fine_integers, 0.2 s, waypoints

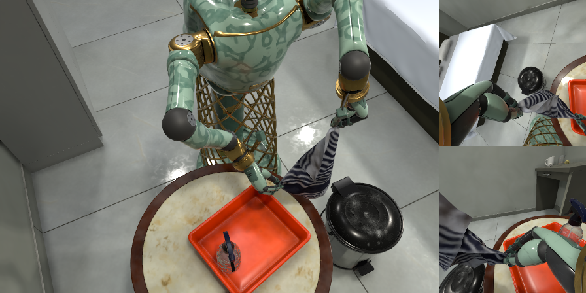R 380 -64 676, 18 75 -64, 90 -39 -21, 0, tips 12 35 105, 18 43 106, 3 40 106. L 391 62 900, -30 -33 -90, -33 -84 42, 0, tips 15 -35 105, 17 -45 106, 4 -37 105. Camera 768 -386 1607, -52 20 -83, 42 91 -4
37972,-6384,67555,-20617,-12187,-7793,0,1241,3516,10536,1809,4340,10561,309,3976,10582,39083,6176,90016,26706,-5577,-3218,0,1506,-3497,10483,1655,-4512,10625,407,-3686,10502

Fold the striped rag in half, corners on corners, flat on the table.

37406,-8725,68932,-20370,-13540,-5965,53,1431,4876,10071,1731,3547,10289,377,3480,10329,38577,6187,89831,26216,-7965,-3503,0,1354,-4768,9999,1640,-3291,10156,356,-3440,10372
